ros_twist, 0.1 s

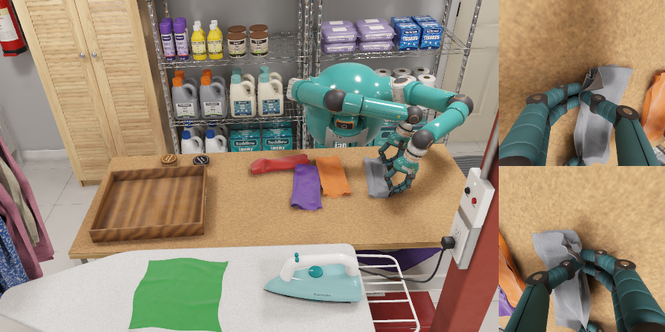R 424 138 22, -1 -31 -95, 0 95 -31, 0, tips 0 -6 142, 12 6 144, -12 7 145. L 599 138 20, 0 -30 -95, 0 -95 30, 0, tips 0 7 142, 12 -9 144, -12 -10 145. Base. Camera 1969 -215 1102, -81 -12 -58, -11 99 -5

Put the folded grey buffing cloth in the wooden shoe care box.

right_twist: {linear: {x: 0.001, y: -0.006, z: 0.044}, angular: {x: 0.00, y: 0.00, z: 0.00}}
right_gripper: {position: 0.000}
right_thumb: {thumb_x: 0.000, thumb_y: 0.019, thumb_z: -0.001}
right_index: {index_x: 0.000, index_y: 0.000, index_z: 0.000}
right_middle: {middle_x: 0.000, middle_y: 0.000, middle_z: 0.000}
left_twist: {linear: {x: -0.005, y: -0.012, z: 0.043}, angular: {x: 0.00, y: 0.00, z: 0.00}}
left_gripper: {position: 0.000}
left_thumb: {thumb_x: 0.000, thumb_y: 0.000, thumb_z: 0.000}
left_index: {index_x: 0.000, index_y: 0.000, index_z: 0.000}
left_middle: {middle_x: 0.000, middle_y: 0.000, middle_z: 0.000}
cmd_vel: {linear: {x: 0.000, y: 0.000}, angular: {z: 0.00}}
